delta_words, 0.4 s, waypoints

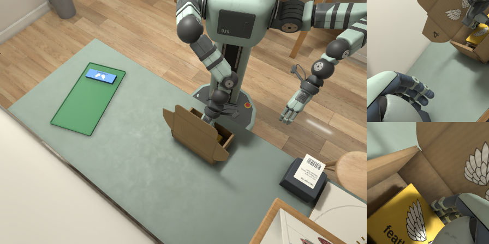R 64 996 477, -2 100 -2, -62 -3 -78, 81, tips 14 -11 103, 18 90 104, 3 89 105, -11 89 102. L 365 862 500, -11 99 -11, 62 16 77, 44, tips 13 -11 105, 18 -68 105, 3 -68 105, -10 -68 102. Base. Camera 1878, -2 88 48, 100 3 0

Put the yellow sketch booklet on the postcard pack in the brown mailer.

R down 7 tipaway 0 close 8t498513503i500494502m500497500r500496500 L right 0 open 1t500500500i500500500m500500500r500500500 B500500500
